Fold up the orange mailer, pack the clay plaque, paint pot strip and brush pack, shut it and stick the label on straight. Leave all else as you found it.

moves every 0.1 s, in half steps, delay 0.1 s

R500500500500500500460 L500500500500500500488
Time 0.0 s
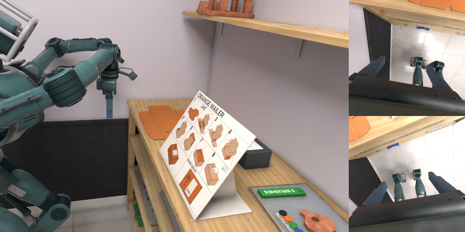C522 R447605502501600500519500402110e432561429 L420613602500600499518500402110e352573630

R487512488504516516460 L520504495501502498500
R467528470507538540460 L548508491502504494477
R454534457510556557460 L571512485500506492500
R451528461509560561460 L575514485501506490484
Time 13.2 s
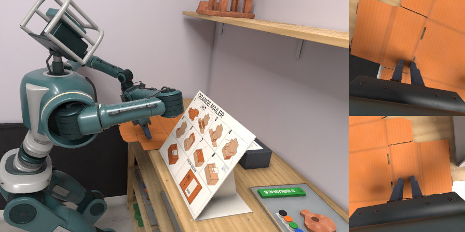C522 R482649544533594513537500407020e502583474 L457649607521597508537500407020e380584637

hold
hold
R499510499
R499512499 L497508500
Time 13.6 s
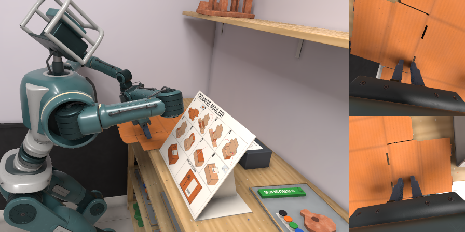C522 R482649544533594514538500407020e502583474 L456650607520598508537500407020e379585637

R506512500499502501500 L506508503
R510512502 L514510506500502503500
R510512502499502501500 L517510506
hold
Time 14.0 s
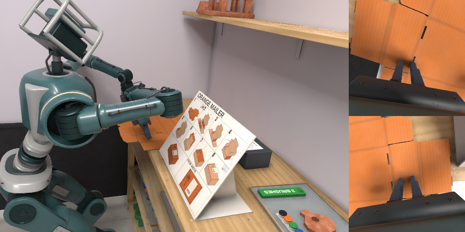C522 R482649544532594513537500407020e502583474 L457649607519598507536500407020e380584637

R507512502
hold
hold
R483490511497504508520 L516474518496494501500
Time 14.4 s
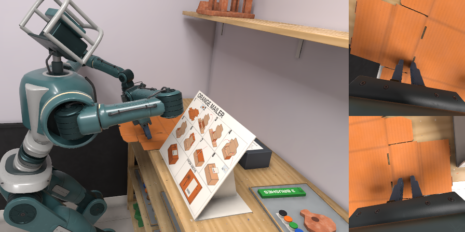C522 R482649544532594513537500407020e502583474 L458649607519598507536500407019e381584637

R457472521495506515528 L531438534489486502497e509478495
R430470533494506522500 L546426550481476506500e521470494
R412482535491508525526e478498561 L556436560476468509500e540472493
R407492538491508528500 L566448567471464510500
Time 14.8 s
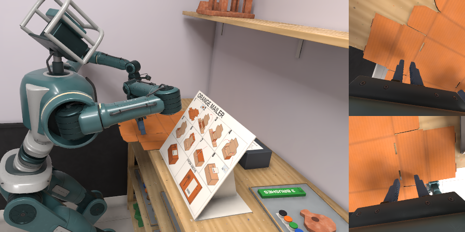C522 R472645549521598508533501406043e500582479 L465638615515599500548492412016e383580636

R408496539491508528512 L564450569471464510495
R418516535492506524500 L564450569471464510500
R434534529494506517500 L566452567471462510500
R461538517498504507500 L567466560469460507500
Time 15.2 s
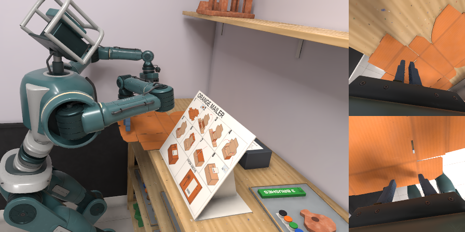C522 R452648557502600500527499404060e493587495 L480625630509597479572478434011e400576633

R487528507503500494500 L568482549466458504496
R500522500506500486500 L561512530465456500500
R503520500506500480500 L555536515463454496500e540538490
R503520500506500478500 L551552505464452490500e515542502
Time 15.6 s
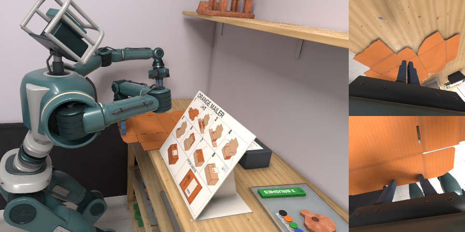C522 R451652558508600503527500404060e492588498 L492625636516590460586467461005e413580629

R503520500507500475500 L550554500464452490495
R503522500507500475500 L550554500464454490500
R506522500508500476500 L548550502465456492500e500562503
R507520502508500476500 L531532501478472494500e498548504
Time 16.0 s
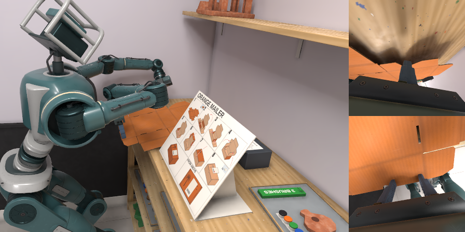C522 R451656558525596507527500404060e489586502 L503635637537576446590457501000e416590630

R506518500506500478500
R503510500503498486500
hold
hold
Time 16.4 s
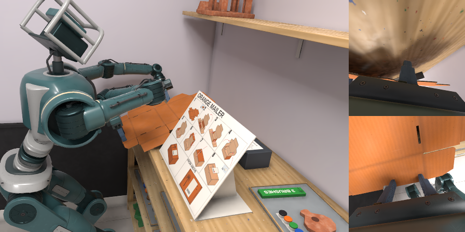C522 R452659559537592511528501404060e485585506 L505638637543571444589455512000e416596630

hold
L512502483485498495500
L524502464469498490500e516544491
L527506458461500490500e523558481
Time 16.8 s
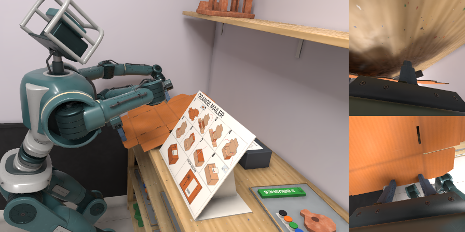C522 R452659559537592511528501404060e485585506 L508638633546563438587454517000e417599629

Re497494503 L521506461459500489500e523558481
L518502464459500489500e522554477
L517502468462498489500e523550478
L517504468462500489500e529546470
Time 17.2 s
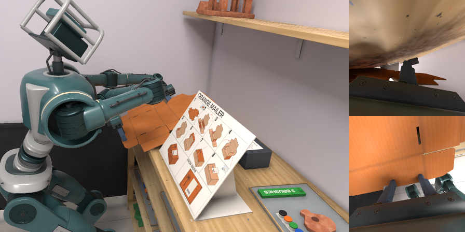C522 R452659559537592511528501404060e485584506 L511639626550542424584454529000e421608626

R500500500 L514502471462500489500e531538469
R497494500498500510500 L509502481475500493500e521522475
R494486500494500520500 Le509508489
R494480500492500527500
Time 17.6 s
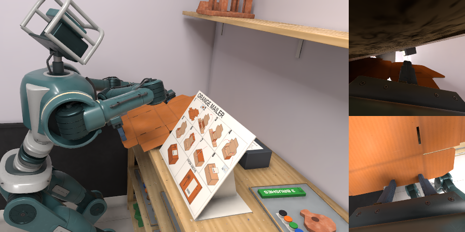C522 R452658558533594510528501404060e486584505 L513639622552522417581456539000e427616620

R500478500492500524500
R517466506498500507500
R538456514503500489500
R559458522507500475500
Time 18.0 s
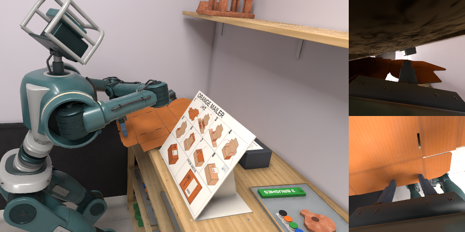C522 R454652559523597507528500404060e489584500 L514639622551522417581456539000e427616620

R575470528510500469500
R582476530510500466500
R582476530510500466500e490470501
R580476530510500466500e489470502
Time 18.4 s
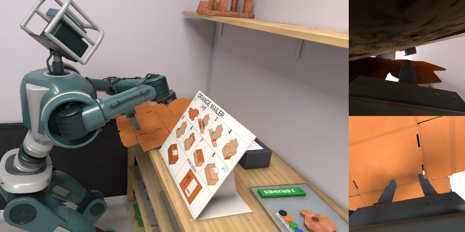C522 R469645565544589513528500404060e489578499 L514639622551522417581456539000e427616620

R575478528510500466500
R552498520505500479500
R524520508
R507534502501500499500
